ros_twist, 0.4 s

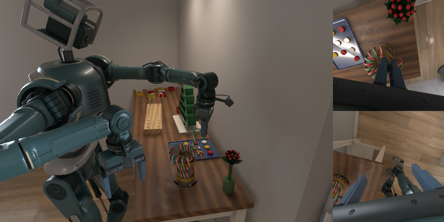R 301 -344 240, 0 0 -100, -77 -64 0, 96. L 552 -69 256, -1 0 -100, -30 -95 0, 8. Base. Camera 458 -819 679, -6 91 -40, 100 6 -3

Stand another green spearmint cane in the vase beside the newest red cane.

right_twist: {linear: {x: 0.000, y: 0.000, z: 0.000}, angular: {x: 0.00, y: 0.00, z: 0.00}}
right_gripper: {position: 0.096}
left_twist: {linear: {x: 0.002, y: 0.002, z: -0.141}, angular: {x: 0.00, y: 0.00, z: -0.01}}
left_gripper: {position: 0.005}
cmd_vel: {linear: {x: 0.000, y: 0.000}, angular: {z: 0.000}}
